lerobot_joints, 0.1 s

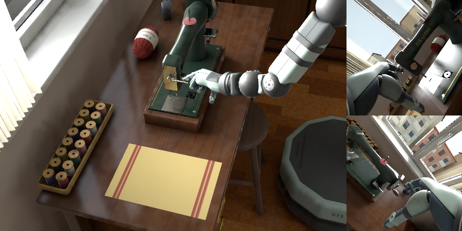R joints 149 -4 71 88 70 -23 2, 465 58 356, 0 0 -100, 100 0 0, 81, tips 13 -10 103, 18 89 104, 3 90 105, -11 90 102. L joints 148 40 -36 102 -50 4 -56, 527 429 188, 45 -12 -88, -85 23 -47, 61, tips 12 11 103, 13 -90 103, 5 -36 62, -8 -34 56. Torso joints 669. Camera 268 1339 1109, 24 -63 -73, -95 -30 -6
{"right_j1.pos": 149.1, "right_j2.pos": -3.5, "right_j3.pos": 70.7, "right_j4.pos": 88.1, "right_j5.pos": 70.0, "right_j6.pos": -22.7, "right_j7.pos": 1.9, "right_grip.pos": 100, "right_thumb_x.pos": 12.5, "right_thumb_y.pos": -10.3, "right_thumb_z.pos": 103.3, "right_index_x.pos": 17.8, "right_index_y.pos": 89.0, "right_index_z.pos": 104.3, "right_middle_x.pos": 3.3, "right_middle_y.pos": 89.6, "right_middle_z.pos": 105.3, "right_ring_x.pos": -10.6, "right_ring_y.pos": 89.9, "right_ring_z.pos": 102.2, "left_j1.pos": 148.1, "left_j2.pos": 39.8, "left_j3.pos": -35.9, "left_j4.pos": 102.4, "left_j5.pos": -50.0, "left_j6.pos": 4.1, "left_j7.pos": -56.1, "left_grip.pos": 76, "left_thumb_x.pos": 12.4, "left_thumb_y.pos": 10.8, "left_thumb_z.pos": 103.1, "left_index_x.pos": 12.7, "left_index_y.pos": -90.3, "left_index_z.pos": 103.3, "left_middle_x.pos": 5.5, "left_middle_y.pos": -36.2, "left_middle_z.pos": 62.1, "left_ring_x.pos": -8.4, "left_ring_y.pos": -33.8, "left_ring_z.pos": 55.5, "t1.pos": 668.8}

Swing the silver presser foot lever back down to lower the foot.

{"right_j1.pos": 149.2, "right_j2.pos": -3.4, "right_j3.pos": 70.8, "right_j4.pos": 88.3, "right_j5.pos": 70.1, "right_j6.pos": -22.7, "right_j7.pos": 2.0, "right_grip.pos": 100, "right_thumb_x.pos": 12.5, "right_thumb_y.pos": -10.3, "right_thumb_z.pos": 103.3, "right_index_x.pos": 17.8, "right_index_y.pos": 89.0, "right_index_z.pos": 104.3, "right_middle_x.pos": 3.3, "right_middle_y.pos": 89.6, "right_middle_z.pos": 105.3, "right_ring_x.pos": -10.6, "right_ring_y.pos": 89.9, "right_ring_z.pos": 102.2, "left_j1.pos": 152.4, "left_j2.pos": 37.7, "left_j3.pos": -39.2, "left_j4.pos": 104.7, "left_j5.pos": -50.2, "left_j6.pos": 2.5, "left_j7.pos": -55.1, "left_grip.pos": 74, "left_thumb_x.pos": 12.5, "left_thumb_y.pos": 10.8, "left_thumb_z.pos": 103.3, "left_index_x.pos": 13.3, "left_index_y.pos": -84.9, "left_index_z.pos": 104.9, "left_middle_x.pos": 5.4, "left_middle_y.pos": -36.2, "left_middle_z.pos": 62.2, "left_ring_x.pos": -8.5, "left_ring_y.pos": -33.9, "left_ring_z.pos": 55.1, "t1.pos": 668.7}
